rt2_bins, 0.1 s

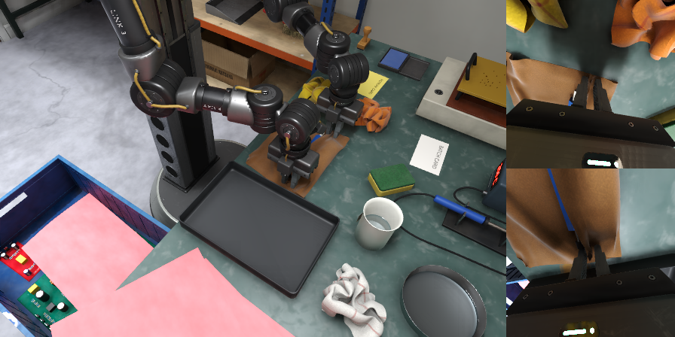R 418 -151 15, 0 0 -100, 100 0 0, 16. L 431 64 15, 0 2 -100, 100 -1 0, 12. Base. Camera 637 -634 741, -35 51 -79, 83 56 0

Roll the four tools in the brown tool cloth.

0 128 128 128 128 128 128 233 129 128 128 128 128 128 237 128 128 128
